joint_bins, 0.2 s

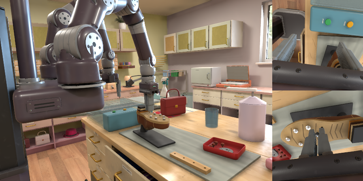R joints -26 28 37 85 -1 30 30, 422 -14 969, 0 -1 -100, 5 100 -1, 10. L joints 9 15 26 123 1 16 -105, 337 234 1011, 0 -1 -100, 100 -8 0, 94. Torso joints 812. Base. Camera -96 -712 1178, 53 83 -14, 84 -54 -5

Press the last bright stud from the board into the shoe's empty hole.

123 131 127 124 126 129 139 0 128 128 128 128 128 128 128 254 128 128 128 128
